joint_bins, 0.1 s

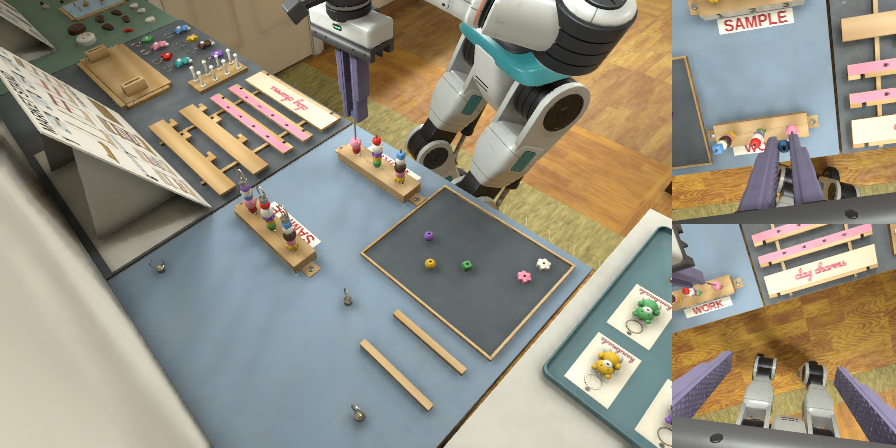R joints 105 0 -78 88 105 -102 90, 367 68 262, 0 0 -100, 0 -100 0, 128. L joints 72 49 -64 101 81 -105 73, 466 255 124, -1 1 -100, 41 -91 -1, 14. Torso joints 345. Base. Camera 649 843 565, -13 -63 -77, -95 30 -8

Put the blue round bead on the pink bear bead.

128 128 128 128 128 128 128 255 128 127 128 128 127 128 129 19 128 128 128 128
